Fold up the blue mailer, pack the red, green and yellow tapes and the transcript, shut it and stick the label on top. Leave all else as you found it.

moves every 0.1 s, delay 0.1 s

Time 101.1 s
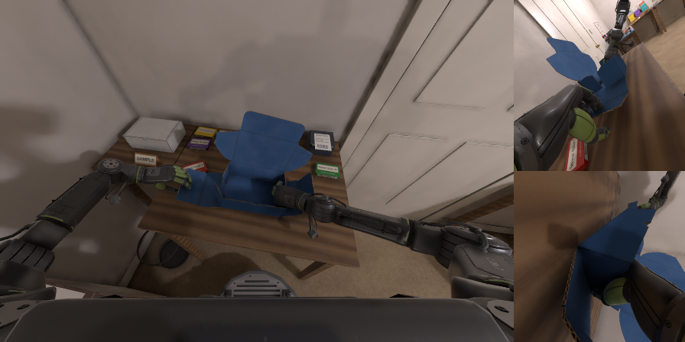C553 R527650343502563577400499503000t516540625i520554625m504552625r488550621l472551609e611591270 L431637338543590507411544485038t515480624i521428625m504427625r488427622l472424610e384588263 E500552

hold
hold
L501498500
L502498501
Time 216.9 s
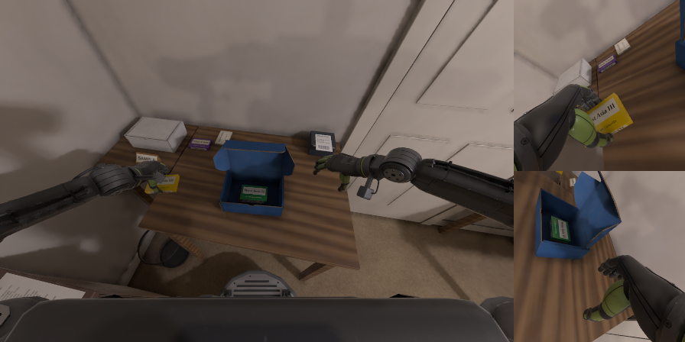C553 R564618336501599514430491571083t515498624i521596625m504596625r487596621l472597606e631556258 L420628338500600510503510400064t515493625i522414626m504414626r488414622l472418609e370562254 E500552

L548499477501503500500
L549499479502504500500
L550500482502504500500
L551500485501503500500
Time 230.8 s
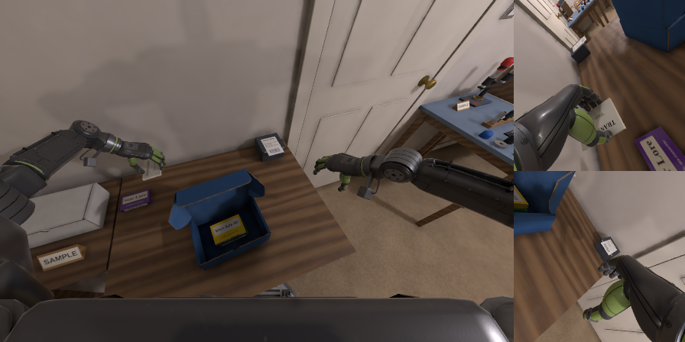C553 R564617336501599514430491571083t515498624i521596625m504596625r487596621l472597606e631556258 L398630357500600500405500469057t515488625i521417625m504416625r488417621l473421609e383563282 E500552

Lr500502500
L500499499 B500500501
B496497508
B490491521
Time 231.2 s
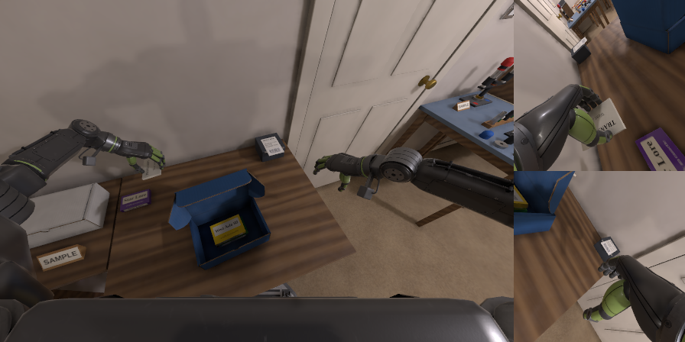C553 R564617336501599514430491571083t515498624i521596625m504596625r487596621l472597606e631556258 L398629357500600500405500469057t515488625i521417625m504416625r488417621l473421609e384563281 E500552

B484484536
B479479548
B474475558
B471471565
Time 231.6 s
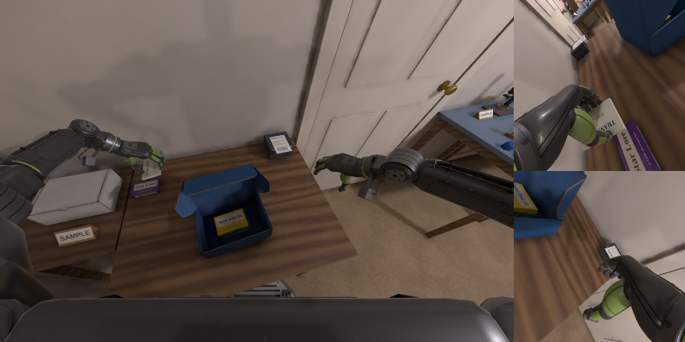C553 R564617335501599514430491571083t515498624i521596625m504596625r487596621l472597606e633556258 L398629357500600500405500469057t515488625i521417625m504416625r488417621l473421609e384562276 E500552

B470469569
B470469570
B471470568
B473473561
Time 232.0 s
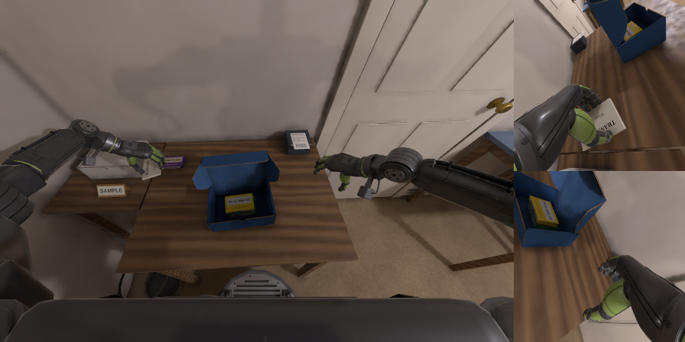C553 R564617336501599514430491571083t515498624i521596625m504596625r487596621l472597606e631556258 L398629357500600500405500469057t515488625i521417625m504416625r488418621l473421609e384563282 E500552

B476477554
B482482542
L499500500 B488488528
B494495513
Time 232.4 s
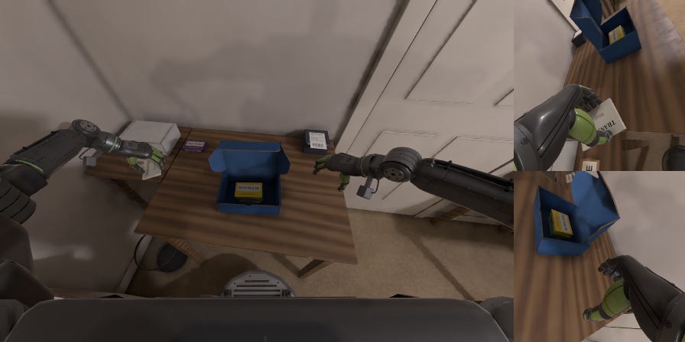C552 R564617336501599514430491571083t515498624i521596625m504596625r487596621l472597606e631556260 L398629358500600500405500469057t515488625i521417625m504416625r488418621l473421609e383563282 E500552

hold
hold
hold
hold
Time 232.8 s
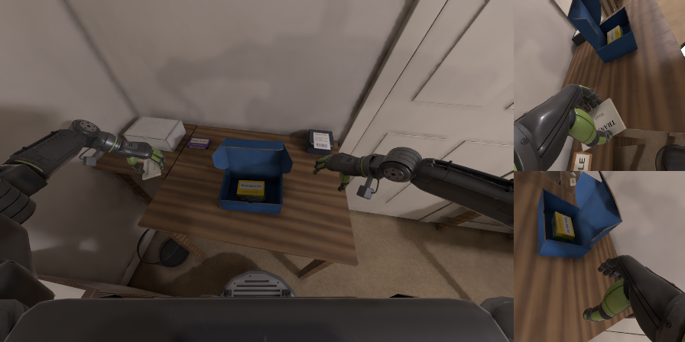C553 R564618336501599514430491571083t515498624i521596625m504596625r487596621l472597606e631556258 L398630358500600500405500469057t515488625i521417625m504416625r488418621l473421609e384563282 E500552

hold
hold
hold
hold
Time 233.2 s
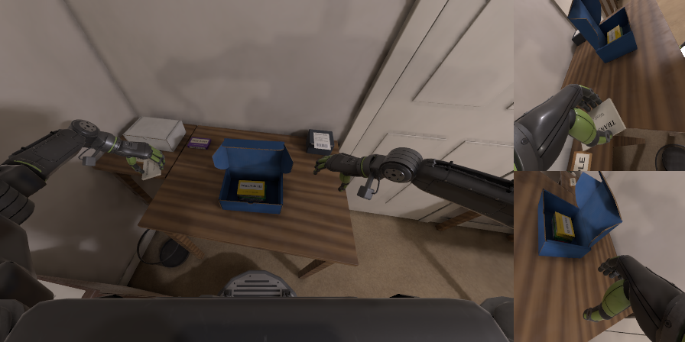C553 R564617336501599514430491571083t515498624i521596625m504596625r487596621l472597606e631556258 L398629357500600500405500469057t515488625i521417625m504416625r488418621l473421609e383563282 E500552

L513499491501494500500
L527498481502488499500
L534497475502485498500
L537497474502484498500
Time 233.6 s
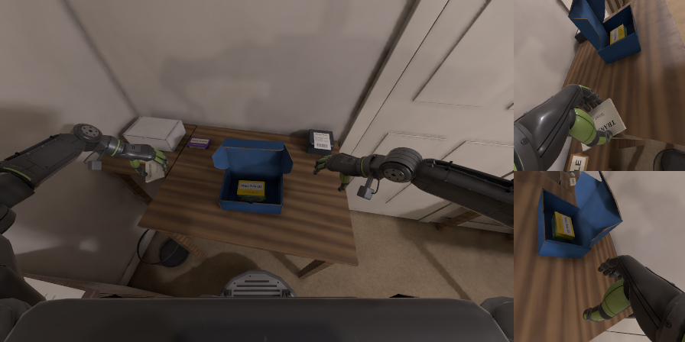C553 R564618335501599514430491571083t515498624i521596625m504596625r487596621l472597606e631556257 L404629353500600501408501461057t515488625i521417625m504416625r488418621l473421609e378561273 E500552

L539498474502484498500
L540498474502483498500
L538498475502484498500
L536498476502485498500
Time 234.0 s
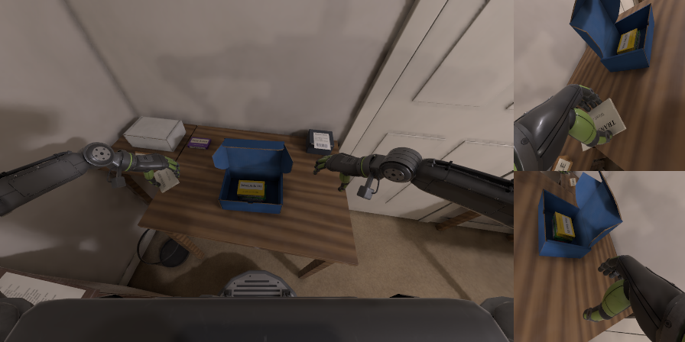C553 R564618336501599514430491571083t515498624i521596625m504596625r487596621l472597606e631556258 L422629341502600505423504437057t515488625i521417625m504416625r488418621l473421609e371557259 E500552

L535498478502486498500
L535498481502487498500
L535498482502487498500e502511500
L537499484502485498500t502482497i499510499r500501501e506521505
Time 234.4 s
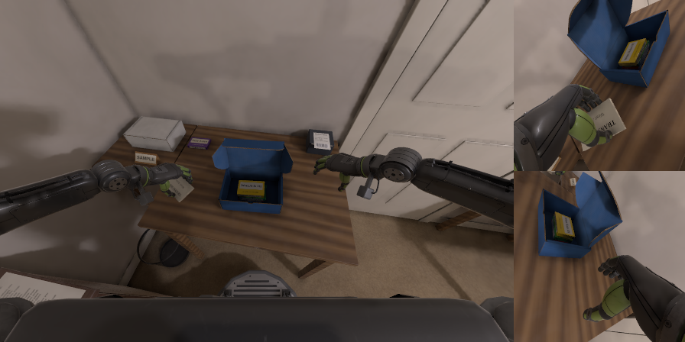C553 R564617336501599514430491571083t515498624i521596625m504596625r487596621l472597606e631556258 L435628333503600508436508424057t515488625i521417625m504416625r488418621l473421609e370556257 E500552

L540499486502483499500
L543498489502483499500
L544498493503483498500
L545499495503483498500
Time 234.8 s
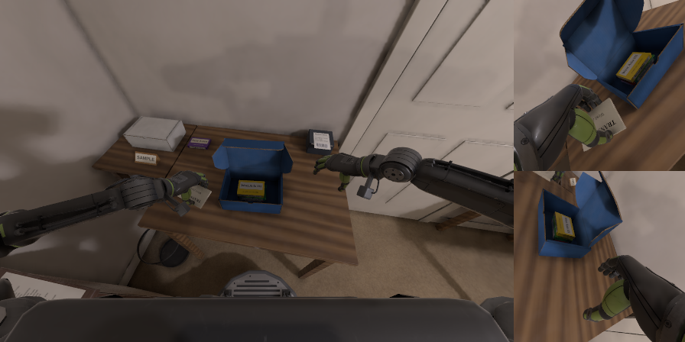C553 R564618336501599514430491571083t515498624i521596625m504596625r487596621l472597606e631556258 L455628326503599512459512410057t516488625i521417625m504416625r488418622l473421609e377572265 E500552

L546498495503483498500
L546498495502483499500e547542535
L544499495502484499500e553538532
L530499496502489500500e539525521
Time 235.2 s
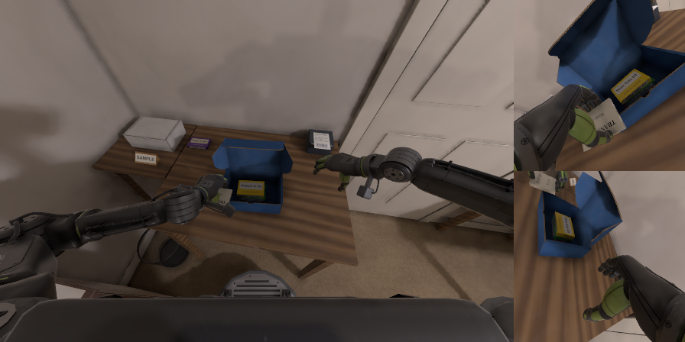C553 R564618336501599514430491571083t515498624i521596625m504596625r487596621l472597606e631556258 L476627324503599516484517403057t516488625i521417625m504416625r488418622l473421609e397590279 E500552

L511499497
Lt500482497
hold
hold
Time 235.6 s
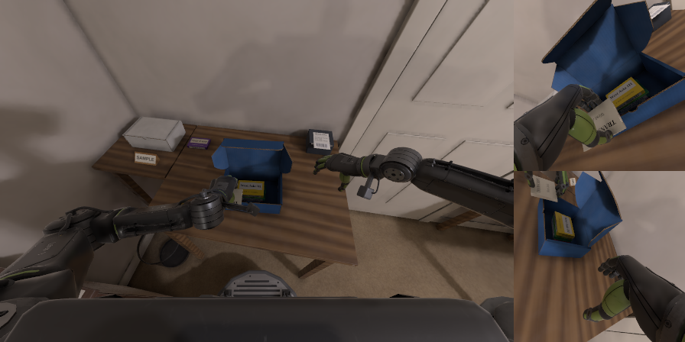C553 R564617336501599514430491571083t515498624i521596625m504596625r487596621l472597606e631556258 L481627324502598518491518402057t516488624i521417625m504416625r488418622l473421609e401593281 E500552

hold
L500500500
L499500500
hold
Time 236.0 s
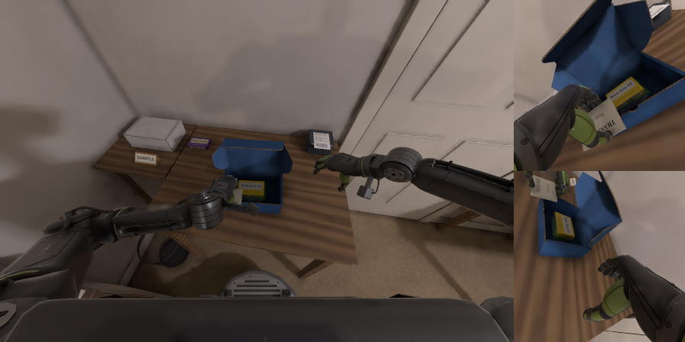C553 R564617336501599514430491571083t515498624i521596625m504596625r487596621l472597606e631556258 L481627324502598517491518402057t516488624i521417625m504416625r488418622l473421609e401593281 E500552

hold
hold
L511498508496500500500
L522497517493500500500
L527497520492500501500
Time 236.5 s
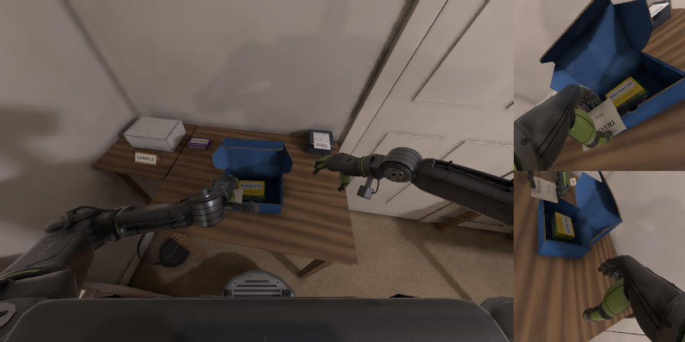C553 R564617336501599514430491571083t515498624i521596625m504596625r487596621l472597606e631556258 L483627326502599515491515402057t516489624i521417625m504416625r488418622l473421609e403593283 E500552

L526498520491500501500
L524498520492500500500
L522501521492499500500
L519505522493500500500e526494516
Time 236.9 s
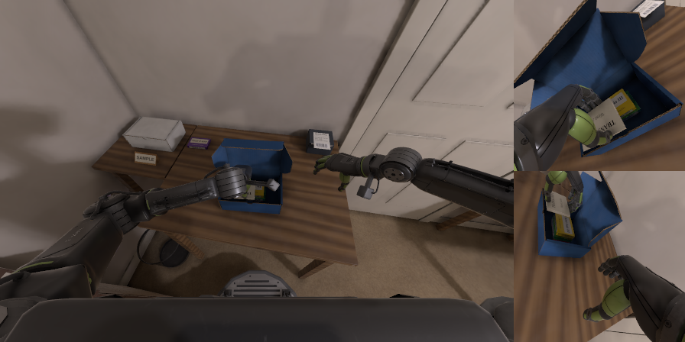C553 R564618336501599514430491571083t515498624i521596625m504596625r487596621l472597606e630556258 L494627334500600502490502400057t516489624i521417625m504416625r488418622l473421609e416593292 E500552

L516508522494500500500
L510516516496500500500
L505521508
L501517501500500500500
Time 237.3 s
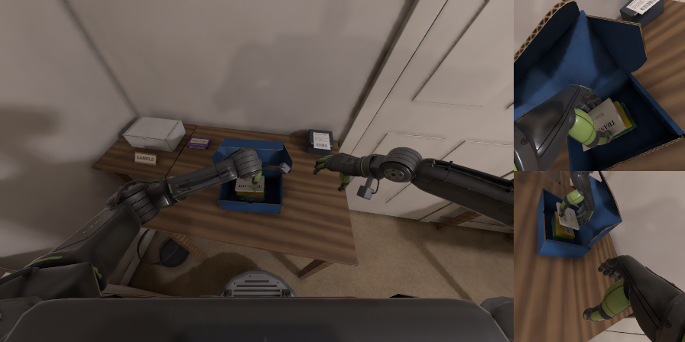C553 R564618336501599514430491571083t515498624i521596625m504596625r487596621l472597606e630556258 L502633343499600491491491401057t516488624i521417625m504416625r488418622l473421609e427593297 E500552

L499509499
L499505499
L499505499t500486499i500507500m500504500
Lt500495500i500502500m500501500
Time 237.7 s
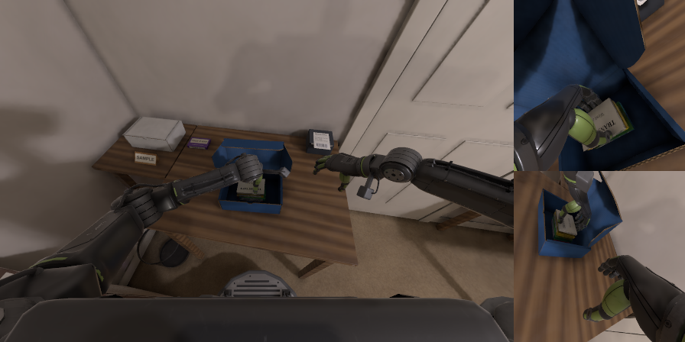C553 R564617336501599514430491571083t515498624i521596625m504596625r487596621l472597606e631556258 L503638343499600491491491401057t516488624i521417625m504416625r488418622l473421609e427594296 E500552

Lt500501500i500499500m500499500r500499500l500499500
Lt500503500i500497500m500497500r500496500l500496500
Lt500505500i500495500m500495500r500494500l500494500
Lt500513500i500489500m500489500r500488500l500485497
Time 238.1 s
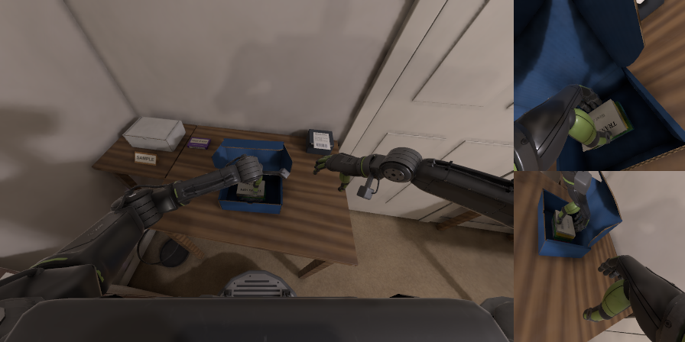C553 R564618336501599514430491571083t515498624i521596625m504596625r487596621l472597606e630556258 L503638343499600491491491401059t515489624i521416625m504415625r488416622l473419609e427594296 E500552

Lt500511500m500492500
Lt500507500i500495500
Lr500498499
hold
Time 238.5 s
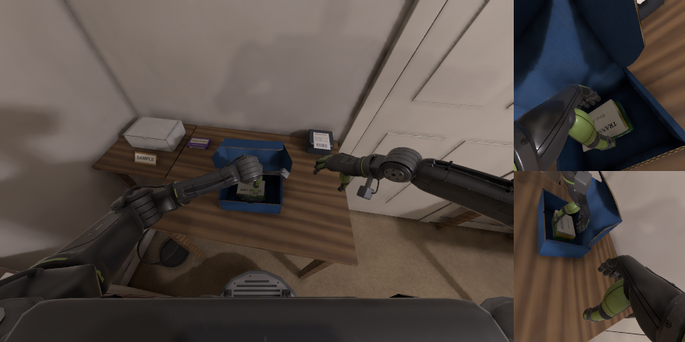C553 R564618336501599514430491571083t515498624i521596625m504596625r487596621l472597606e630556258 L502638343499600492491491401082t515502625i521405625m504405626r488405622l473404606e427594296 E500552

Lt500499500
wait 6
R493494503499503507500t500513500i500488500m500488500r500488500l500494503 L493484491505500499500
R487489507497506514500 L486472482509500499500
R484487508497507516500t500512500i500489500m500488500r500488500l500492503 L476475473508500500500e471496491
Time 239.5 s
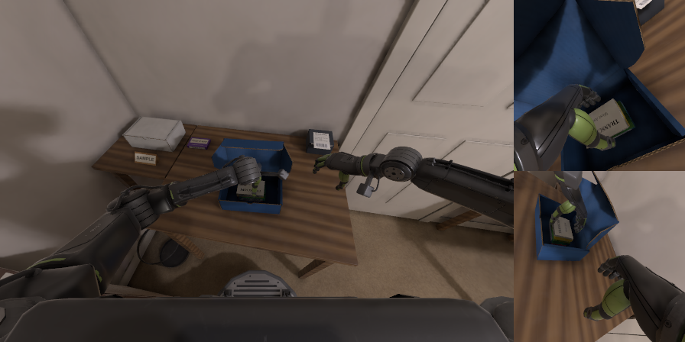C553 R561616337494599512433487573070t515504625i521589626m504589626r487590622l472594607e630556258 L500634341500600497491497400081t515501625i521405625m504405626r488404621l473404606e425594295 E500552

R484487508497507516500t499500500i499500500m500499500l500491501 L468485467506500500500e464497485
R484488508496507517500t500509500i499495500m500497500r500495500l500490501 L461491466509500499500e457499475
R484489508496506517500t500503500i500496500m500495500l500497500 L458495469512500499500t500496500i500505500m500505500r500506500l500508503e454498469
R485490509497506516500t500503500m500495500l500498500 L454497478509500500500e452490468
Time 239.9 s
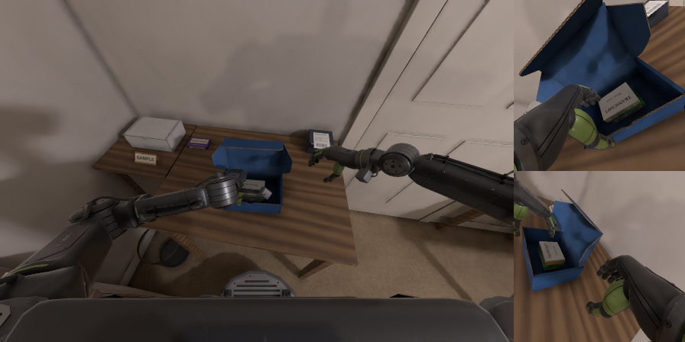C553 R554611341470595509446476580054t515513625i521582626m504583626r488581621l472582609e630558260 L486628329501599511491511401080t515501625i521405625m504406626r488405621l473405606e409593288 E500552

R486491510497507516500t500505499i500497499m500498499r500499500 L452498489504500500500t500496500i500505500m500505500r500506500
R486493512497507517500t501518497i500491499m500496499 L450498497502500500500t500496500i500505500m500505500r500505500
R487497513497507516500t500505500i500497500m500498500 L450499502t499496500
R489498515497507516500t500494501i500501501m500500501 L449498504t499496500
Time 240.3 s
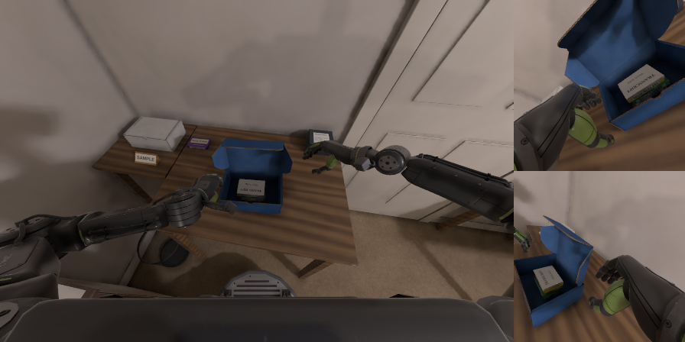C553 R547608346448585508461468587036t516525623i521575625m504577625r488579621l472581609e629561263 L465627325502598518491518402068t515495625i521413625m504413626r488413621l473412609e389586274 E500552

R489499516497506516500m500502500 L451496506499501499500t500497500i500502500r500505500l500504500
R489501517497506516500i500502500 L462492511500503495500t501485499i500508500m500505499r500506500l500505500
R490501516497507515500 L474488517500505491500t500496500i500505500m500505500l500504500
R495500510498505510500 L486485520500507488500t500496500i500505500m500505500r500504500l500503500
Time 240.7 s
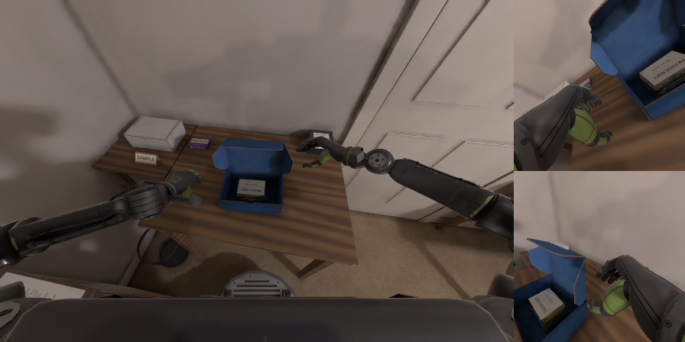C553 R542607354430570510478465591047t515515625i521578626m504578625r488579621l472581609e625568266 L447625330507598517489518402053t515486624i521419625m504417625r488418621l473417609e375571260 E500552

L494482521500508486500t500498500m500501500
L499480522500509485500t501484497i500508499m500503499
L501479523501509484500t499500500i500501500m500501500
L501481522501508485500t499504500m500502500e500489508
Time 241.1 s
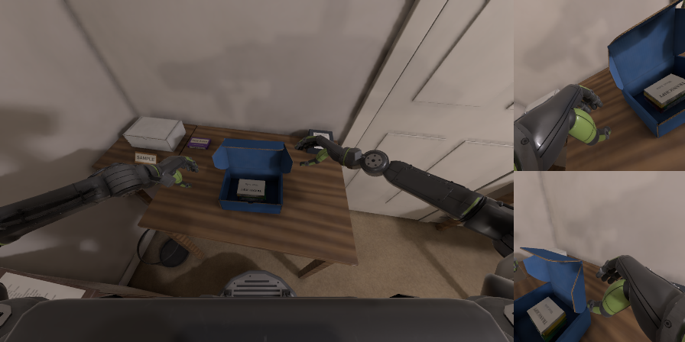C553 R541607356426566511483465592048t515515625i521578625m504578625r488579621l472581609e624572267 L445618340529595514480520404040t516477623i521425625m504420625r488421621l473419609e371563257 E500552

L501483521500508486500e502491512
R500499499 L502484521500507487500e504498513
L504487520500507488500e506509512
L507489519500507488500e509519513
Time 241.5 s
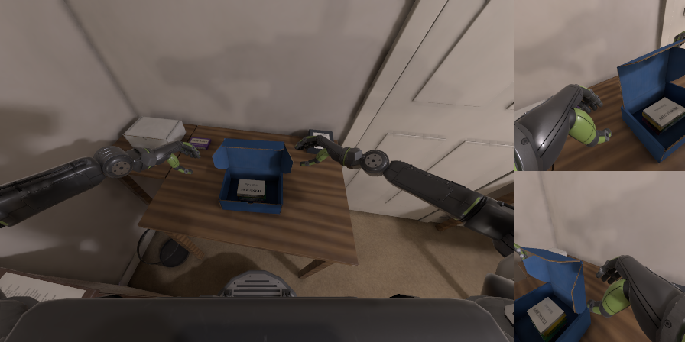C553 R541607355426566512483465592048t515515625i521578625m504578625r488579621l472581609e624572267 L447610351551585509473526407048t514485624i521422625m504421625r488421621l473419609e373561262 E500552

L511492520500508486500e513527516
L515495522501509485500
L518498522501510484500
L518500520501509486500
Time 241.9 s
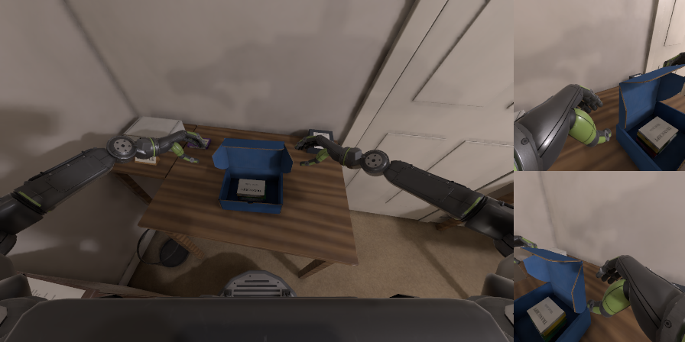C553 R541607355426566512483465592048t515515625i521578625m504578625r488579621l472581609e624572267 L453607359568574502468531411048t514485624i521422625m504422625r488421621l473419609e378570268 E500552

L512500511501505492500
hold
hold
L499499498
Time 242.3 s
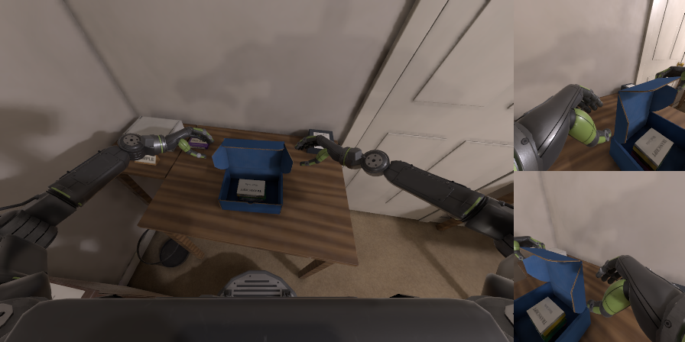C553 R541607355426566512483465592048t515515625i521578625m504578625r488579621l472581609e624572266 L457607363575566497466535413048t514485624i521422625m504422625r488421621l473419609e385579273 E500552

hold
hold
L501499500
R499499500
